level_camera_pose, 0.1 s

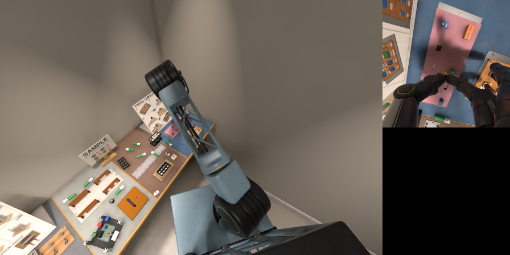R -104 846 799, 0 100 -2, 94 0 -33, 0, tips 0 -14 175, 30 96 176, 0 9 176, -30 95 176. Base. Camera 924, 0 77 64, 100 0 0
R474711450500600498594500467000t500500500i500500500m500500500r500500500 B500500500

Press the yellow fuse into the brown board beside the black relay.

R485711446500600497600500499000t500511495i500499500m500483492r500501500
